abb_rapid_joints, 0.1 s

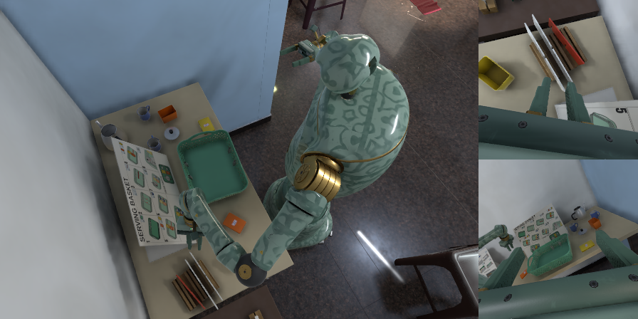R joints -43 25 49 123 -71 75 -82, 269 -371 330, 73 68 -7, 62 -71 -34, 110. L joints 30 62 -43 107 96 -143 14, 355 477 182, -15 53 -84, 96 28 0, 24. Torso joints 430. Base. Camera 134 611 1310, 15 -41 -90, -94 -35 0
T_ROB_R: MoveAbsJ [-43.4,24.6,49.0,123.4,-71.2,75.4,-81.6], vmax, fine, tool0;
T_ROB_R: g_MoveTo 110.0;
T_ROB_L: MoveAbsJ [30.1,61.7,-43.1,106.5,96.5,-143.2,13.6], vmax, fine, tool0;
T_ROB_L: g_MoveTo 24.1;
Set_torso [430.5];
Set_base [0.0,0.0,0.0];

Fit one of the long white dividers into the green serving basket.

T_ROB_L: MoveAbsJ [30.5,62.6,-43.7,101.9,99.9,-142.6,19.1], vmax, fine, tool0;
